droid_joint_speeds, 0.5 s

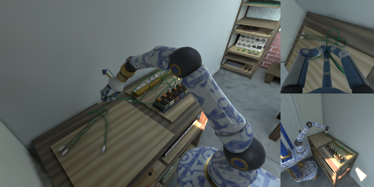R joints -5 40 -14 80 60 54 60, 696 99 1002, 38 55 -74, -2 -80 -60, 3, tips 0 -13 146, 7 2 148, -7 2 148. Torso joints 520. Base. Camera 106 406 1537, 55 -55 -63, -72 -69 -3

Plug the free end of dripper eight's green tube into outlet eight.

[-0.01, -0.06, -0.03, -0.13, -0.15, 0.12, -0.04, 1.00, 0.000, 0.000, 0.000, 0.000, 0.000, 0.000, 0.000, 0.000, 0.000, 0.000, 0.000, 0.000, 0.000]
